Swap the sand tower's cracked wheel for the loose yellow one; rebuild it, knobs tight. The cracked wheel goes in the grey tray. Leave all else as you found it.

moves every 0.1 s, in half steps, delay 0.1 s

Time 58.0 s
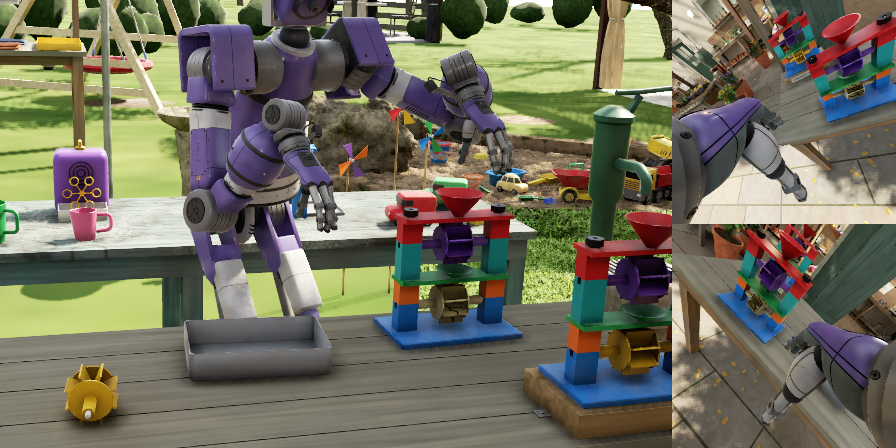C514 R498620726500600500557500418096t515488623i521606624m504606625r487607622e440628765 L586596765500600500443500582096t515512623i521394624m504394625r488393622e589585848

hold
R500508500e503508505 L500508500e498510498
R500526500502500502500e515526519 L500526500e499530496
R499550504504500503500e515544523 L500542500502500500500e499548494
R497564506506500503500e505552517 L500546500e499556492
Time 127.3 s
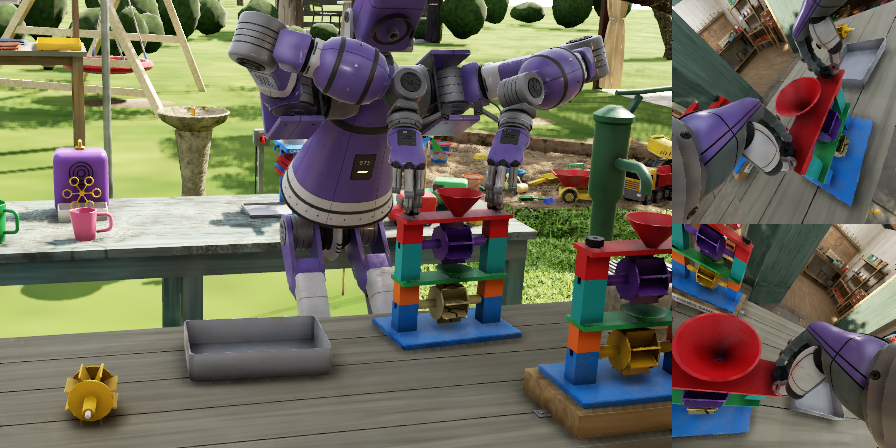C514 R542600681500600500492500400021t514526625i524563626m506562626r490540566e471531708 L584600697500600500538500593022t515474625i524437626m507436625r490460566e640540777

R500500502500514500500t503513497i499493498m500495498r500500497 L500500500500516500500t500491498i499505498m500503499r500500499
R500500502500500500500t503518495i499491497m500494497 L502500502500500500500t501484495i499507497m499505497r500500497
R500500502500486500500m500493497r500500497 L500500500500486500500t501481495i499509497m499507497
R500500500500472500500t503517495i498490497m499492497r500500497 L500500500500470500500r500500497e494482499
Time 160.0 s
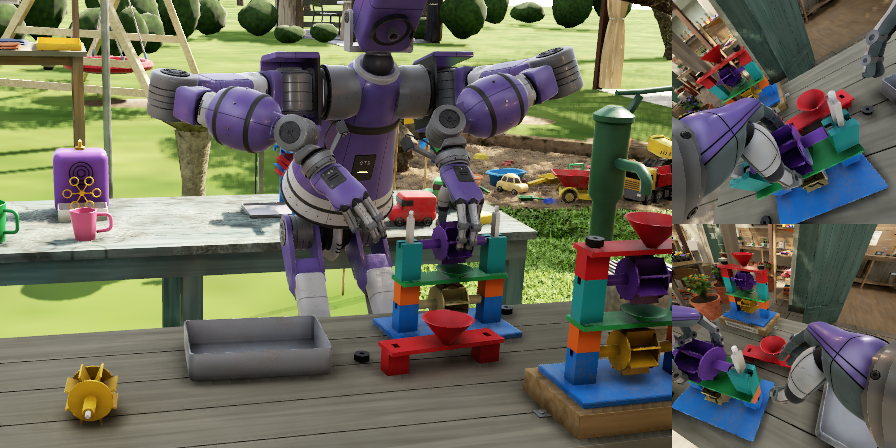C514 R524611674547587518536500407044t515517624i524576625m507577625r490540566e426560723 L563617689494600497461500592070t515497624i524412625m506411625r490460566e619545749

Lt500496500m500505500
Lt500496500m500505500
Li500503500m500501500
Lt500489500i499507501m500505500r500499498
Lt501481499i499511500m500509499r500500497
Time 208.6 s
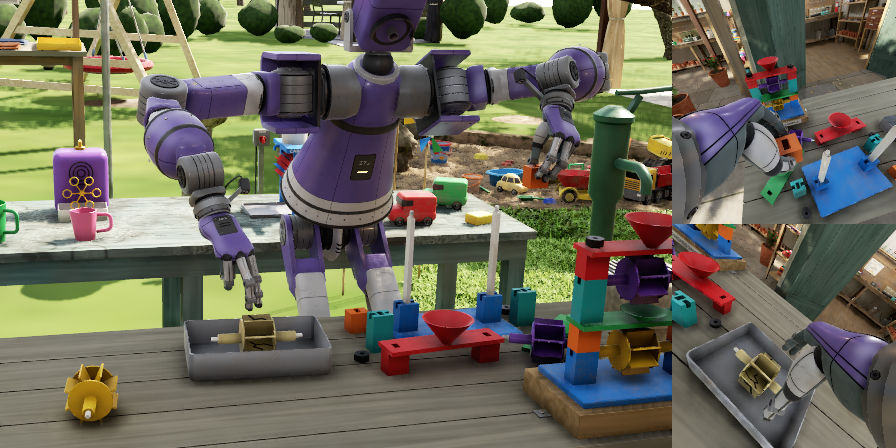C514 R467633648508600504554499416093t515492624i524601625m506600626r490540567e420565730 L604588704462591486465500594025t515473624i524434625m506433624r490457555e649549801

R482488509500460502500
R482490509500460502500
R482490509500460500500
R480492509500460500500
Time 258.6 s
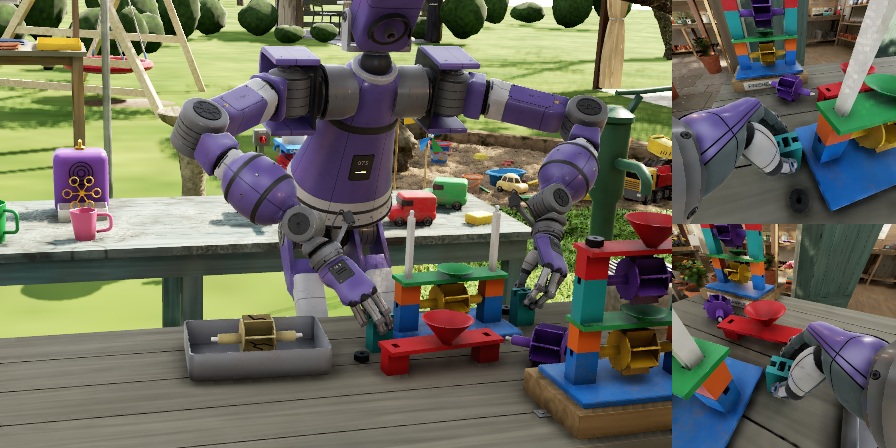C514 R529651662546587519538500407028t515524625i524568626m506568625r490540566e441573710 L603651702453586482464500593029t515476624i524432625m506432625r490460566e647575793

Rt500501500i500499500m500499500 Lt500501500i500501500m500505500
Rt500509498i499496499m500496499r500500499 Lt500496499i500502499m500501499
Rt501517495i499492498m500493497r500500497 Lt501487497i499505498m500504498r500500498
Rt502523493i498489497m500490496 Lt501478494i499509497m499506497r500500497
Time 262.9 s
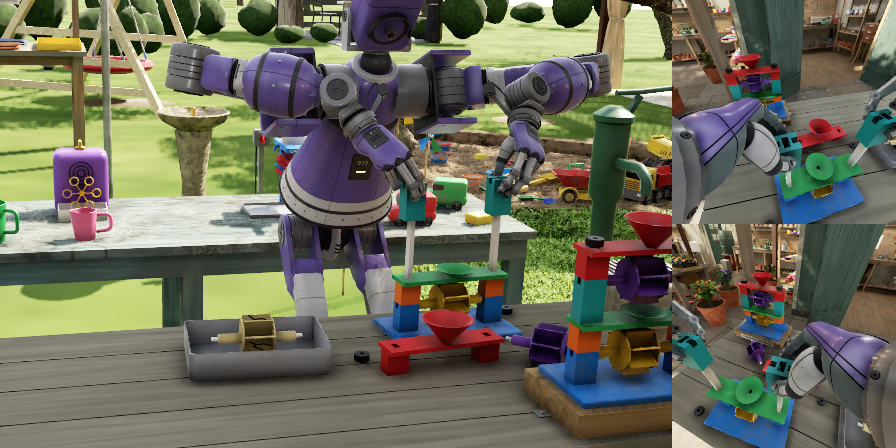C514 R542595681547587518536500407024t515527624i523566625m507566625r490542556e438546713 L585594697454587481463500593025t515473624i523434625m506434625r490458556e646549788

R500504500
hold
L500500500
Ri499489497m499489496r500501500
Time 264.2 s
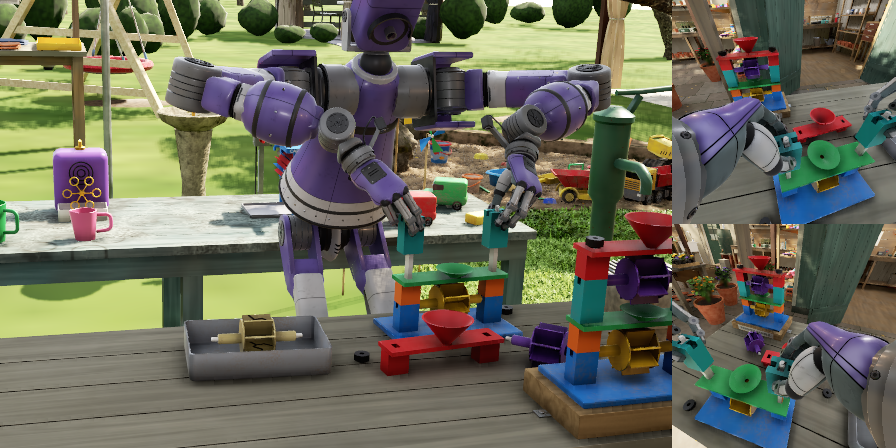C514 R542613681547586517535500406024t515527624i524566625m506566625r490543556e439555711 L585613697454586481463501593025t515473624i523434625m506434625r490458556e647558786

R500544500 L500544500
R500532500 L500532500
R500520500 L500520500
R500512500t501511497i500494499m500494498e502502498 L500512500t501489497i500505499m500505498
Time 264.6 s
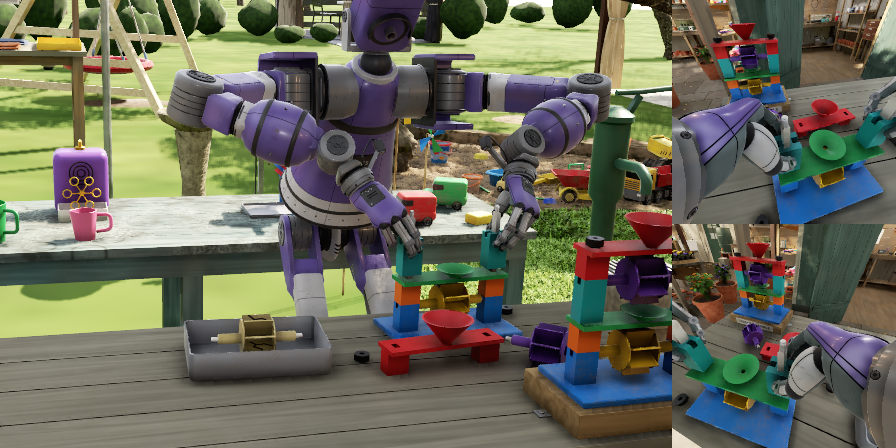C514 R542621681547586518535500406024t515527624i524566625m506566625r490543556e439560710 L585621697453586481463501593025t515473624i523434625m506434625r490458556e646562785

Rt500501500i500499500m500499500e502496498 L500506500t499500500i500501500m500501500
Rt500499500i500501500m500501500 Lt500501500i500499500m500499500
Rt500499500i500502500m500502500 Lt500501500i500498500m500498500
Rt500499500i500502500m500502500 Lt500501500i500498500m500498500
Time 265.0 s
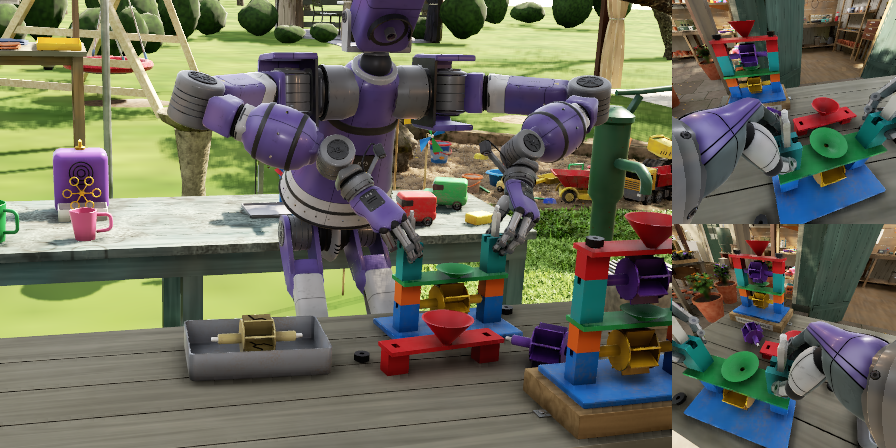C514 R542622681547586517535500406028t515524625i524568626m506568626r490543556e440559710 L585622697454586480463501593028t515476624i524433625m507432625r490458556e646562785

Rt500498500i500503500m500503500 Lt500502500i500497500m500497500
Rt500492500i500508500m500508500r500498504 Lt500508500i500493500m500493500r500501504
Rt500493500r500499505 Lt500507500i500493500m500493500r500501505
Rr500499505 Lr500501505
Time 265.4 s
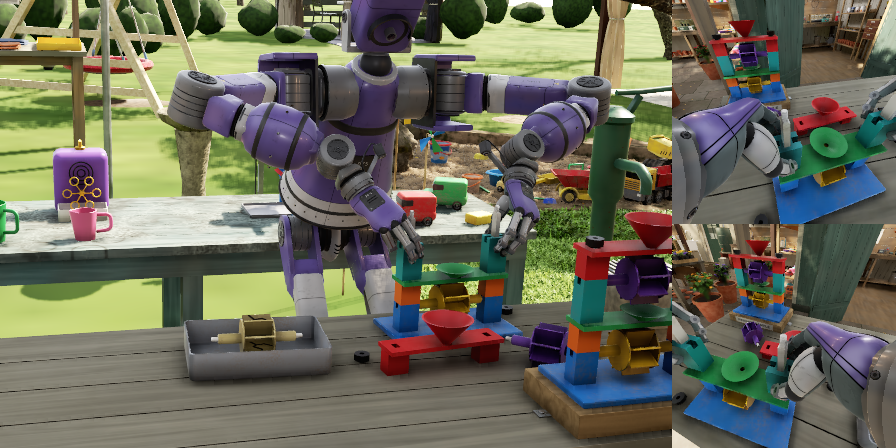C514 R542622681547586517535500406042t515518625i524575626m506575626r490542559e440559710 L585622697454586480463501593041t515482624i524426626m507425625r490459559e646562785

Rt500499500r500499505 Lt500501500r500501505
R496496499r500499505 L504494503r500501505
R490484496r500499504 L509480505e502482510
R483468493t500496500i500504500m500504500 L519464507t500505500i500495500m500495500
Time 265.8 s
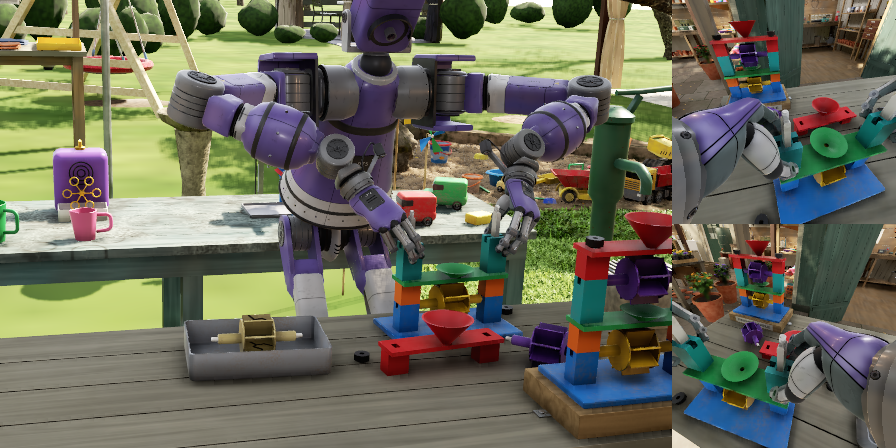C514 R541621680547586517535500406044t515517625i524576626m506577626r490541565e439559710 L586621698454586480463501593044t515483624i524424625m507424625r490460565e647561786

R475452492498500502500t500490500i500510500m500510500 L529448509498502498500t500510500i500490500m500490500
R474450482497500504500t500485500i500515500m500515500 L539444498495510493500t500515500i500485500m500485500
R477454464496500510500t500483500i500517500m500517500 L552446476492520489500t500517500i500483500m500483500
R487468439496498515500t500483499i499513500m500517499e519462493 L556464450490526484500t500515500i500487500m500486500
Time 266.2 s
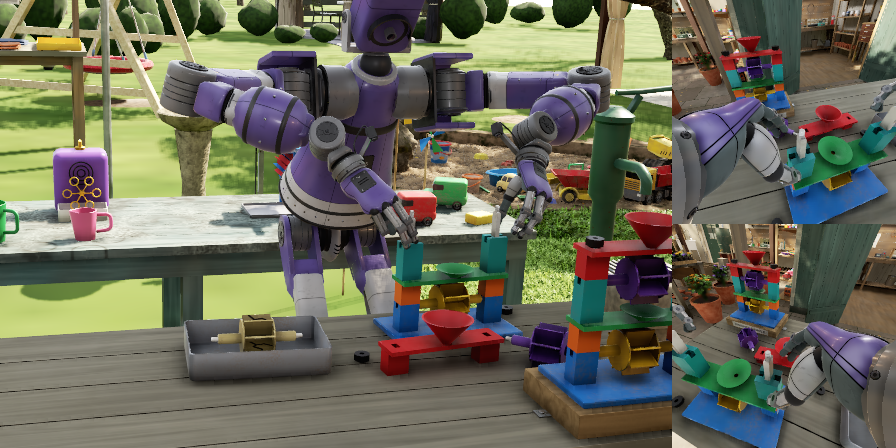C514 R536611676545588516535499406075t515502625i524592626m506592626r490540566e436553713 L594610697456588481470506595075t515498625i524408626m507408626r490460566e648556792

R495480416493498519500t501485498i500513498m500514499e542460480 L554486427489528482500i500492500
R503496401493498521500i500509498 L546510412485532479500
R514516399492498523500m500504500 L537532409485532479500
R523534404490498525500 L528546411485532479500
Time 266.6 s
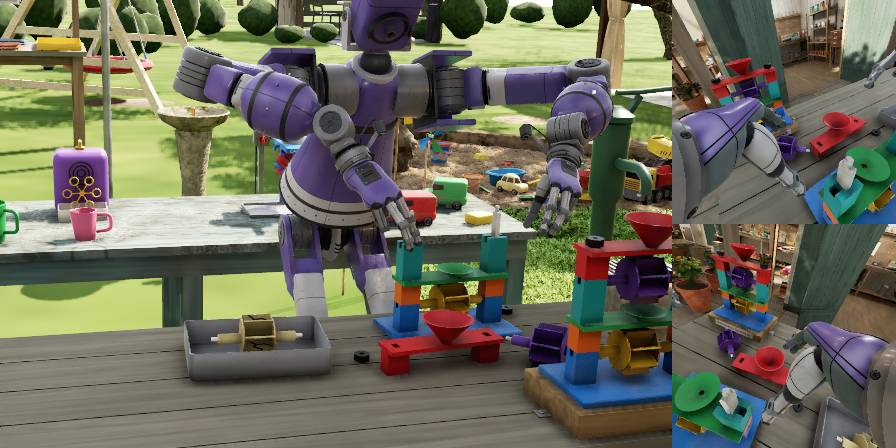C514 R536611657531594512537500407096t515487623i524606624m506606625r490540566e447547708 L604611680464591481492517598092t515507625i524400626m507400626r490460566e645553781

R526548411490498525500 L520554414485532479500
R526556423490500523500e586518469 L513564417485532479500
R522558439491500519500 L508572422485532479500
R517552456492500515500 L503576430485532481500
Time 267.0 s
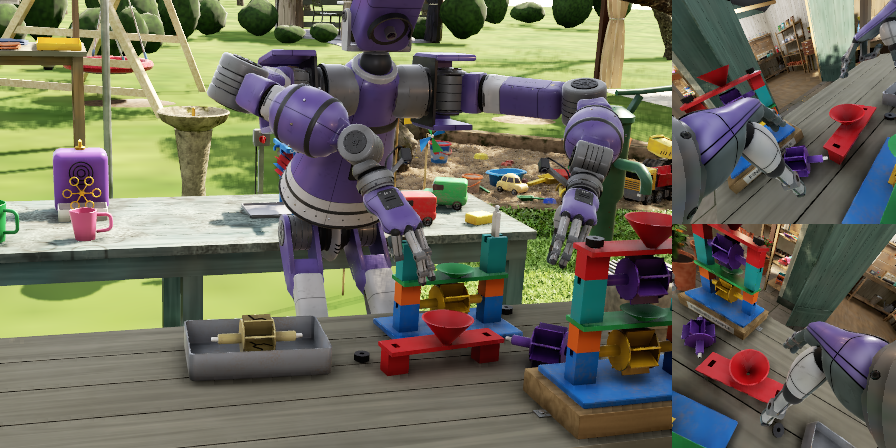C514 R541621641516599507538501407096t515487623i524606624m506606625r490540566e464551701 L608623663473594480518526595092t515507625i524400626m507400626r490460566e638568767

R512540474494500511500 L499570443486528484500
R508530487497500508500 L494564459488522486500
R505520493497500506500 L496548475492516489500
R503514496 L496534485493512491500
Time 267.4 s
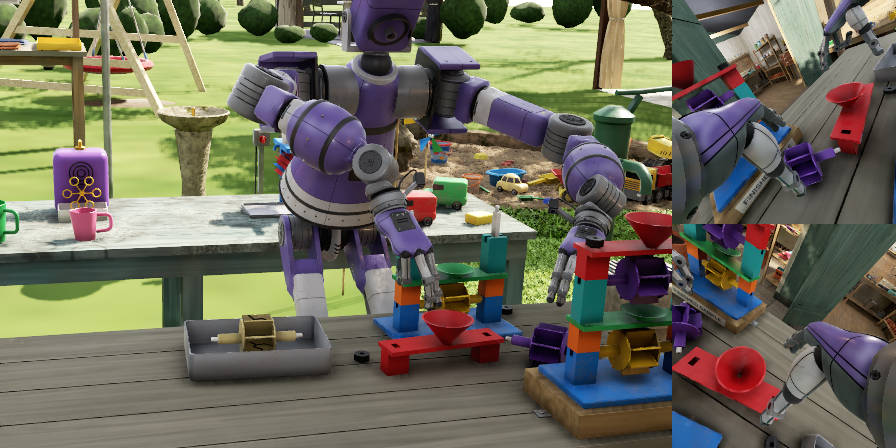C514 R542628637509599504538501408096t515487623i524606624m506606625r490540566e471555700 L607636654478595477536530588092t515507625i524400626m507400626r490460566e628582757

L497518491
L499512496498504498500
hold
hold
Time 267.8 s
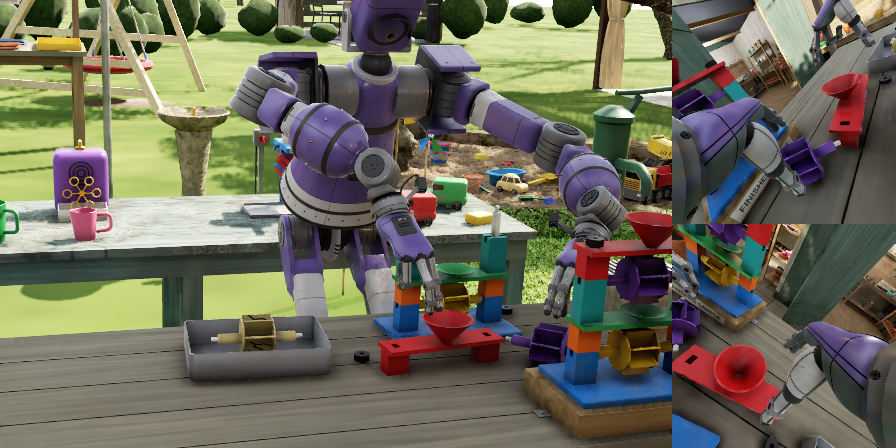C514 R543629637509600504538500408096t515487623i524606624m506606625r490540566e471555699 L607639652479595476540531586092t515507625i524400626m507400626r490460566e625585755

L500498500
hold
hold
hold
L498512498
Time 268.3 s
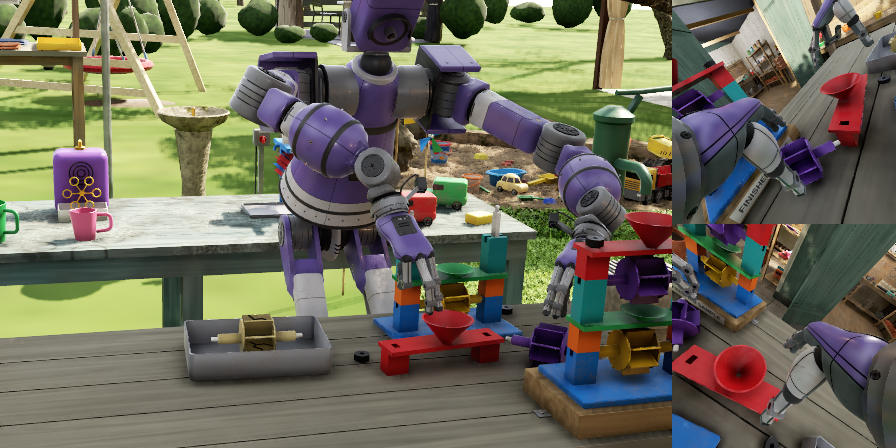C514 R543628637509600504538500407096t515487623i524606624m506606625r490540566e471555699 L607639652479595476540531586092t515507625i524400626m507400626r490460566e626585755

L495526493
L490542488500498500500
L486550486
L487548490
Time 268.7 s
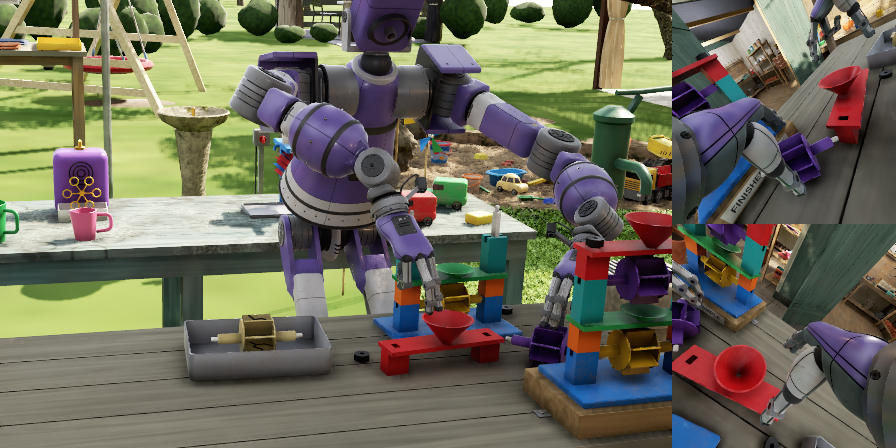C514 R542628637509600504538500407096t515487623i524606624m506606625r490540566e471555699 L605646650479595476539531587092t515507625i524400626m507400626r490460566e621589753

L491538491t500498500i500502500m500502500
L497524493t500496500i500504500m500504500
L496518497m500504500
L498508498t500496500i500503500m500505500
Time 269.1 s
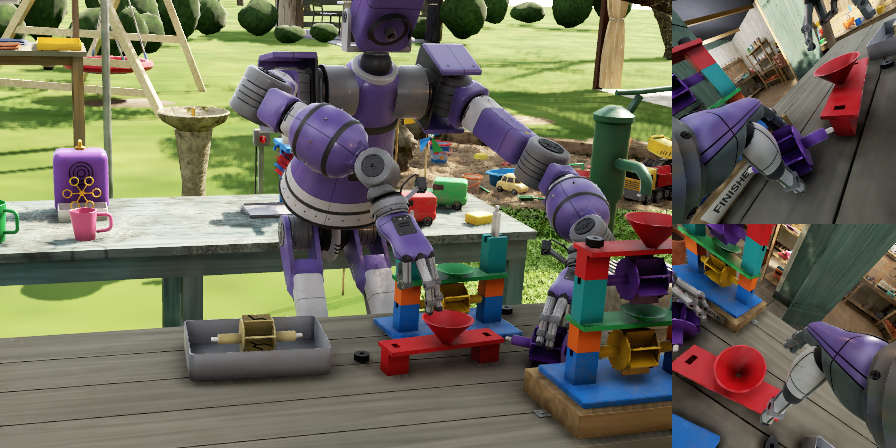C514 R543628637509600504538500407096t515487623i524606624m506606625r490540566e471555699 L604652649479595475539531587085t515503625i524403626m507403625r490460565e615593750

Lt500496500i500503500m500505500
Lt500496500i500503500m500505500
Lt500497500i500503500m499500500
Lt500497500i500503500
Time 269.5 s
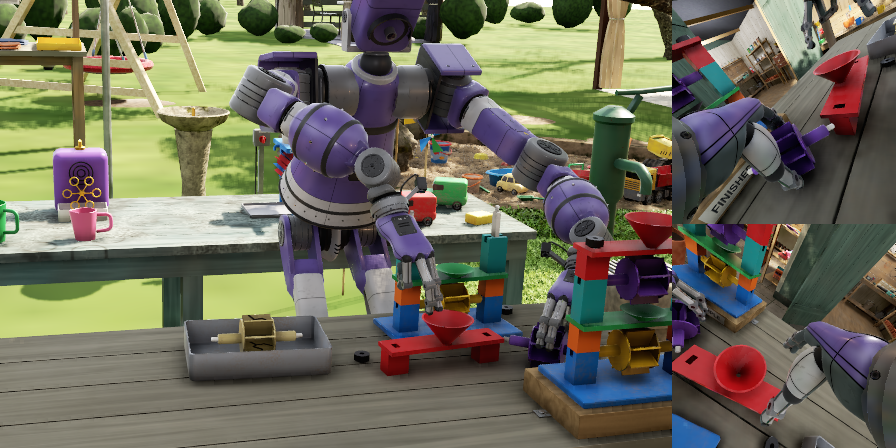C514 R543628637509600504538500407096t515487623i524606624m506606625r490540566e471555699 L604652649479595475539531587077t515499625i524407626m506407625r490460566e615593750

Lt500502500i500499500m500498500
Lt500494500i500502500m500505499r500500499
Lt501484500i499506500m500510499r500500497
Lt501477499i499510500m500512499
Lt501480500r500500497
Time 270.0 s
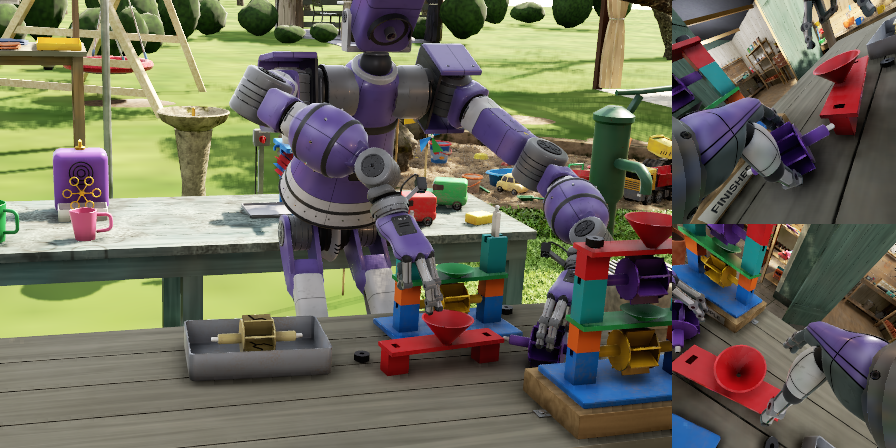C514 R543628637509600504538500407096t515487623i524606624m506606625r490540566e471555699 L604652649479595475539531587064t515490625i523410626m506413625r490460563e615593750

Lt501480498i500513500m500511499r500500497
Li499514500m500511499
Lt501480497r500500497
Lt502480497i499516499m500507499
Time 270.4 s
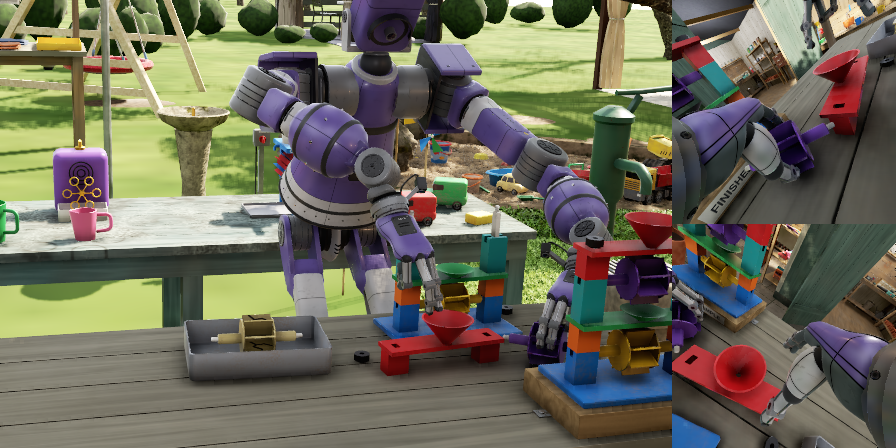C514 R543628637509600504538500407096t515487623i524606624m506606625r490540566e471555699 L604652649479595475539531587056t515487625i524412625m506420624r490460560e615593750

L500498500r500499497
L500486500e510484502
L498470500502498498500
L493442505504488499500t503480497i499513500m500504500r500499499
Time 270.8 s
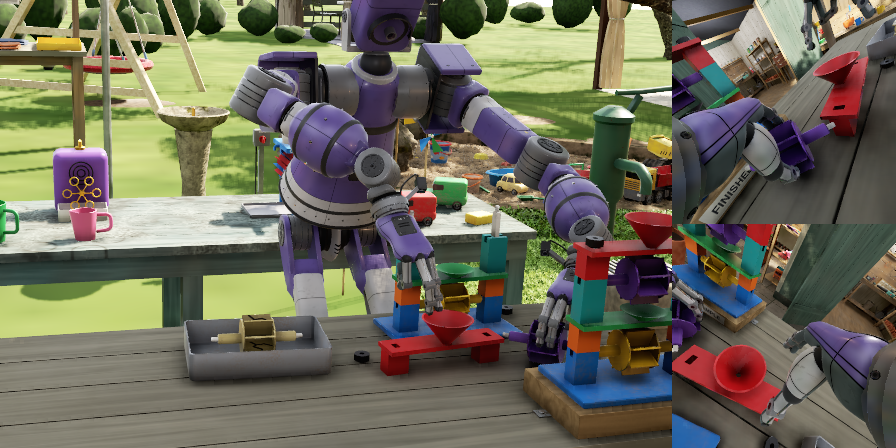C514 R543628637509600504538500407096t515487623i524606624m506606625r490540566e471555699 L604650649480595476539530587055t515488624i524414625m506421624r490459557e617590750

L481426515508480499500
L474424524508476499500
L465432529508476499500r500499499
L465440531510478502500e507360493
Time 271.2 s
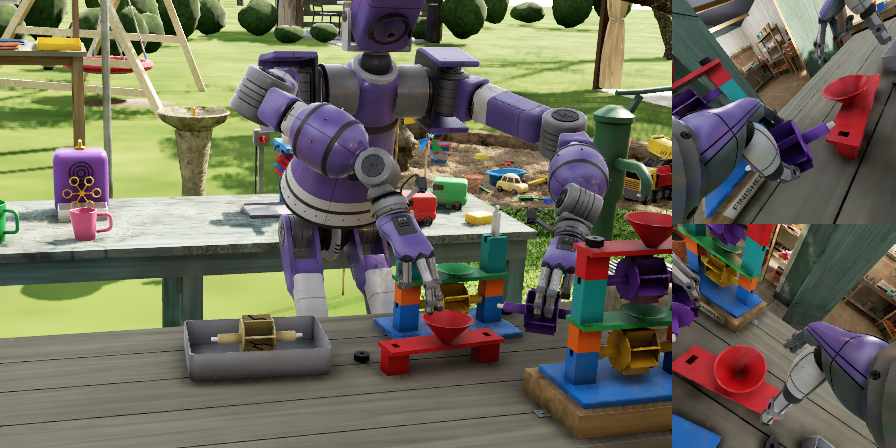C514 R543628637509600504538500408096t515487623i524606624m506606625r490540566e471555699 L599635653485596478525526593055t515488624i524414625m507420624r490458556e628570754

L469448532510480504500e488366488
L473458532510482502500e486400496
L473466530510484502500e502454510
L472460526508482501500e515484519
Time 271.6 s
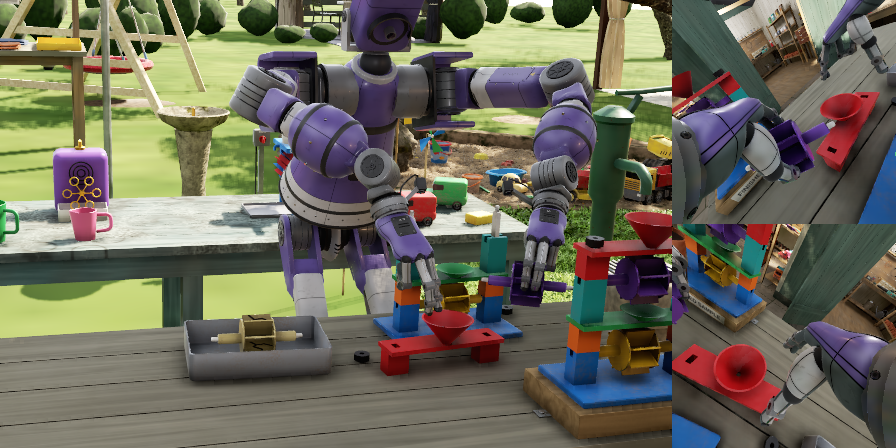C514 R542628637509600504538500407096t515487623i524606624m506606625r490540566e471555699 L593626659487597481513520597055t515488624i524414625m507420625r490457556e627550754

L462454537510478500500
L448436549510472500500
L436430559512468500500
L433436564514466500500e484448501
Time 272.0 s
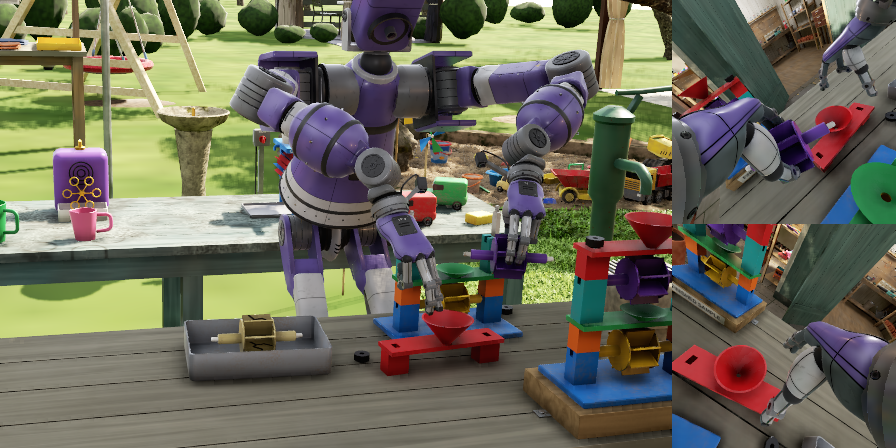C514 R543628637509600504538500408096t515487623i524606624m506606625r490540566e471555699 L583614669490598486494514599055t515488624i524414625m507420625r490457556e629545757

L431452568514468498500e473448492
L428466570514468498500e466454485
L433488566512470500500e463468478
L444514558512476500500e464484474
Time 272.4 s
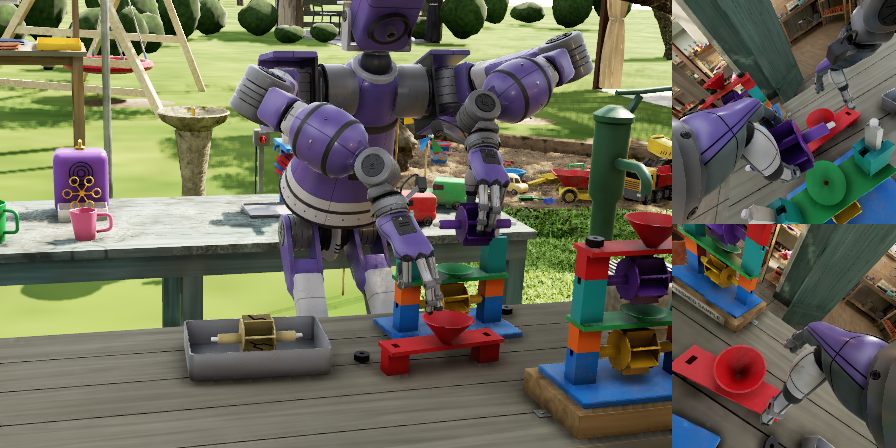C514 R542628637509600504538500407096t515487623i524606624m506606625r490540566e471555699 L569607683493599492472506596055t515488624i524414625m507420625r490457556e623536755

L463528541510482500500t504480497i498514499m499505499
L478530527508486499500
L488526514506490501500
L493520507504494501500
